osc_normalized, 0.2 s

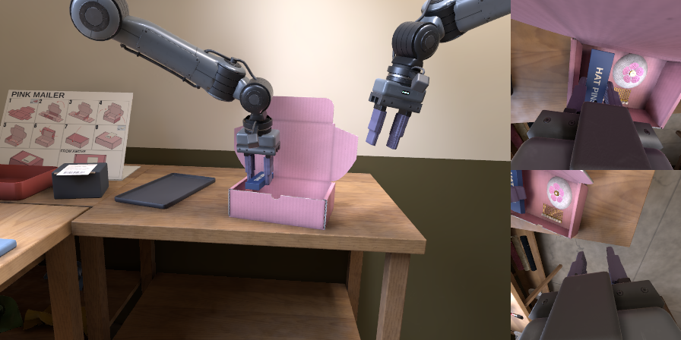R 229 -170 1002, 1 21 -98, 46 -87 -18, 40. L 270 109 883, 21 0 -98, -4 -100 -1, 35. Base. Camera -635 -127 1130, 94 26 -24, 27 -96 2

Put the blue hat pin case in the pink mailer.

[0.000, 0.000, 0.000, 0.000, 0.000, 0.000, 0.15, -0.001, -0.003, -0.202, 0.000, 0.000, 0.000, 0.38, 0.000, 0.000, 0.000]
